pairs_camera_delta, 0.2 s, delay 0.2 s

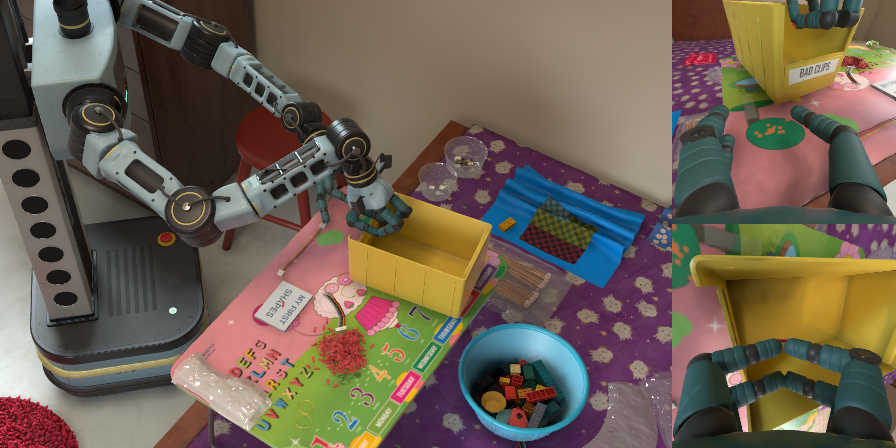R 95 16 1906, 33 75 58, 82 7 -57, 1, tips 19 -9 110, 19 8 110, -19 6 108, -19 -6 108. L 38 -47 2053, 50 82 -28, -84 38 -38, 64, tips 19 14 131, 19 -66 131, -19 -66 131, -19 67 131. Camera 2259, 0 -67 -75

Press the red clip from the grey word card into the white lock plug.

R: position x=+1 y=+1 z=+0 rotation rx=+0.1 ry=+0.0 rz=+0.0 grip=+14 thumb thumb_x=+0 thumb_y=-7 thumb_z=-1 index index_x=+0 index_y=+7 index_z=+0 middle middle_x=+0 middle_y=+8 middle_z=+1 ring ring_x=+0 ring_y=-8 ring_z=+1 | L: position x=+0 y=+4 z=+4 rotation rx=+1.2 ry=+0.8 rz=-0.7 grip=+1 thumb thumb_x=+0 thumb_y=+0 thumb_z=+1 index index_x=+0 index_y=+0 index_z=+0 middle middle_x=+0 middle_y=+0 middle_z=+0 ring ring_x=+0 ring_y=-1 ring_z=+0
